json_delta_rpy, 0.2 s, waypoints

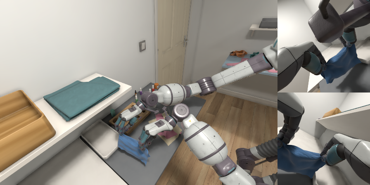R 903 171 150, 36 42 -83, 55 62 56, 0, tips 22 56 150, 31 68 154, 5 65 153. L 757 231 151, 38 42 -83, -56 -61 -56, 0, tips 20 -50 151, 26 -70 154, 7 -70 153. Base. Camera 624 604 755, 27 -78 -57, -96 -27 -9

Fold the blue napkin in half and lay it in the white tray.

{"right": {"position": {"x": 6.9, "y": 2.1, "z": 9.9}, "rotation": {"roll": 3.3, "pitch": -3.4, "yaw": -2.6}, "thumb": {"thumb_x": 4.2, "thumb_y": 28.1, "thumb_z": -14.5}, "index": {"index_x": -2.4, "index_y": -23.3, "index_z": -11.0}, "middle": {"middle_x": 1.0, "middle_y": -8.9, "middle_z": -5.3}}, "left": {"position": {"x": 7.2, "y": 1.0, "z": 9.9}, "rotation": {"roll": 3.3, "pitch": -3.0, "yaw": -1.1}, "thumb": {"thumb_x": 5.4, "thumb_y": -30.8, "thumb_z": -14.9}, "index": {"index_x": 2.8, "index_y": 22.8, "index_z": -10.0}, "middle": {"middle_x": 0.3, "middle_y": 10.2, "middle_z": -4.8}}, "base": {"forward": -0.1, "left": 0.0, "turn_left": 0.0}}
